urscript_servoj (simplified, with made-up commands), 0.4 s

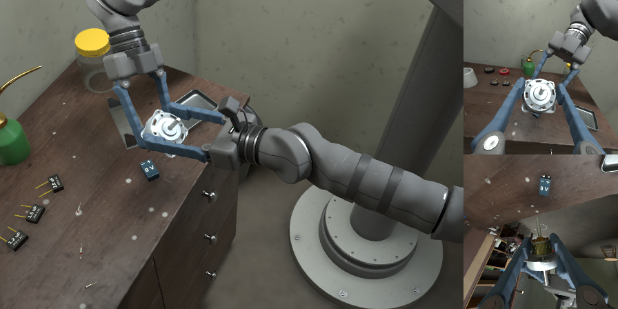R joints 67 14 -55 49 119 -92 118, 688 -16 154, 0 66 -75, -92 -30 -26, 42. L joints 52 36 -68 94 54 -16 12, 675 3 193, 63 -74 -24, -77 -64 -4, 70. Camera 826 583 884, -27 -55 -79, -91 41 2
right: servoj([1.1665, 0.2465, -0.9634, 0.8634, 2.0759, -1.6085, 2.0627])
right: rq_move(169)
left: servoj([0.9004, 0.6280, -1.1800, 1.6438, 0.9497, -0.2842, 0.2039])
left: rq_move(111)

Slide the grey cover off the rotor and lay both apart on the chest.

right: servoj([1.1639, 0.2421, -0.9606, 0.8348, 2.0697, -1.6071, 2.0415])
right: rq_move(188)
left: servoj([0.9076, 0.6680, -1.1561, 1.7118, 0.9652, -0.3252, 0.2391])
left: rq_move(132)
